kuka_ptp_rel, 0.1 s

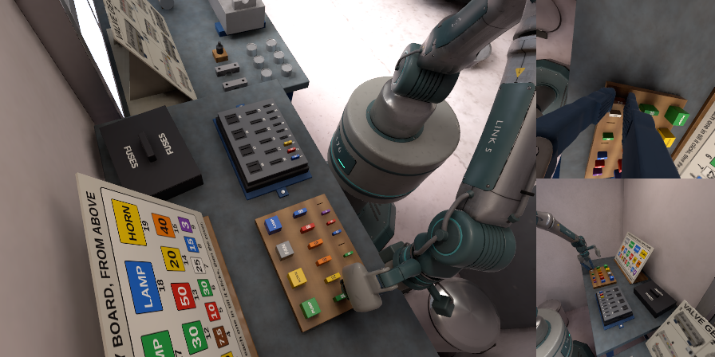R joints -59 21 109 -18 41 155, 349 437 898, 26 4 -96, 96 13 26, 18. Torso joints 64. Camera 602 475 1524, -19 -45 -88, -96 26 7

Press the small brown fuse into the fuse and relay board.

PTP_REL {A1 0.05, A2 -0.92, A3 -0.52, A4 0.48, A5 1.37, A6 -0.70}
GRIP(13.3)
